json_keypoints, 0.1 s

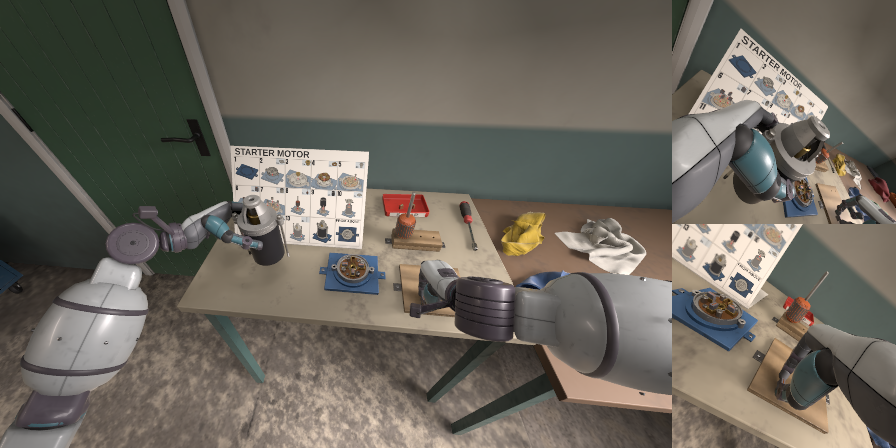R 562 -188 37, 10 -2 -99, 99 1 10, 0, tips 21 42 153, 24 72 155, 9 54 83. L 628 234 180, 3 -95 -30, -100 -5 8, 77, tips 13 -11 153, 32 -106 155, 8 -110 155. Base. Camera 208 8 610, 72 7 -69, 9 -100 0
{"right": {"points": [549.6, -185.7, 156.0, 551.6, -188.0, 35.6, 571.8, -187.8, 37.7], "thumb": [21.2, 42.4, 152.7], "index": [24.4, 72.1, 154.5], "middle": [8.9, 54.2, 83.5]}, "left": {"points": [625.1, 348.6, 215.5, 580.0, 231.6, 183.6, 676.2, 236.5, 176.0], "thumb": [12.5, -10.9, 152.8], "index": [32.2, -106.4, 154.7], "middle": [7.9, -109.5, 155.1]}, "base": [0.0, 0.0, 0.000]}

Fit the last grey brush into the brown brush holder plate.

{"right": {"points": [548.4, -185.8, 165.0, 550.8, -188.0, 44.6, 570.7, -187.9, 46.7], "thumb": [22.4, 55.3, 149.1], "index": [26.3, 60.5, 150.5], "middle": [8.9, 54.0, 80.6]}, "left": {"points": [623.7, 348.9, 220.2, 585.9, 232.4, 187.4, 667.8, 236.6, 181.0], "thumb": [24.6, -56.9, 144.4], "index": [31.5, -82.4, 152.6], "middle": [8.1, -83.5, 150.2]}, "base": [0.2, 0.0, 0.000]}
